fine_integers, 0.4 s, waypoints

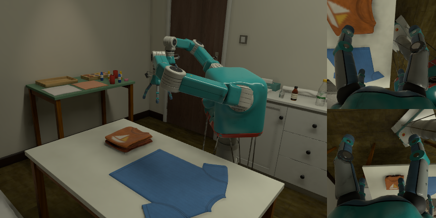R 348 -336 296, 0 0 -100, 0 100 0, 126, tips 0 -73 123, 72 0 123, 0 72 123, -72 0 123. L 418 19 245, 0 0 -100, 0 -100 0, 126, tips 0 73 123, 73 0 123, 0 -73 123, -73 0 123. Base. Camera 414 1380 655, -2 -94 -33, -100 1 3
34766,-33596,29635,-8,-31406,-27,12610,0,-7257,12321,7240,0,12327,0,7238,12328,-7240,0,12327,41768,1894,24540,-31414,4,21,12610,0,7272,12312,7278,0,12309,0,-7278,12309,-7280,0,12308,0,0,0

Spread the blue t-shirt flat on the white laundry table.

34808,-33529,29604,0,-31406,-15,12610,0,-7253,12323,7235,0,12329,0,7235,12329,-7235,0,12329,41783,1923,24551,-31416,-3,14,12610,0,7273,12312,7278,0,12309,0,-7278,12309,-7280,0,12308,-689,-1037,2216
